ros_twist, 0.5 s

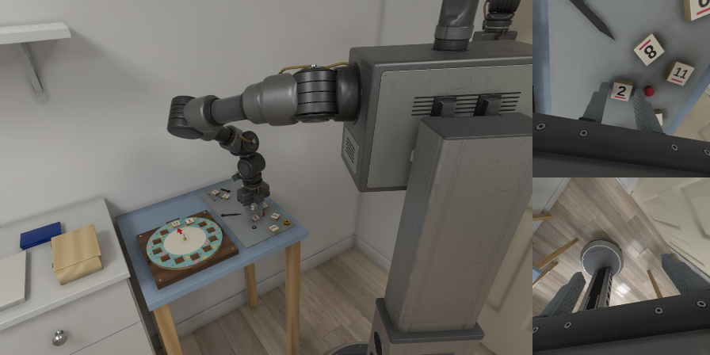R 453 -358 487, 0 0 -100, 0 -100 0, 110. L 354 418 30, 0 0 -100, 55 -84 0, 36. Camera -621 376 755, 86 -1 -50, -3 -100 -4

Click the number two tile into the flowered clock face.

right_twist: {linear: {x: 0.000, y: 0.000, z: 0.000}, angular: {x: 0.00, y: 0.00, z: 0.00}}
right_gripper: {position: 0.110}
left_twist: {linear: {x: -0.001, y: -0.001, z: -0.009}, angular: {x: 0.00, y: 0.00, z: 0.00}}
left_gripper: {position: 0.000}
